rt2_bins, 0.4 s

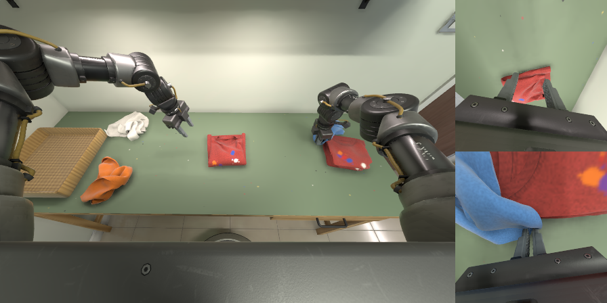R 636 -479 797, 0 -22 -97, -100 4 -1, 8. L 599 180 927, 9 -25 -97, 93 -33 17, 50. Base. Head 0 54. Camera 122 1 1423, 58 0 -81, 0 -100 0

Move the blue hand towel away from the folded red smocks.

0 131 129 128 128 128 128 248 128 128 128 128 128 128 138 128 128 128 128 128
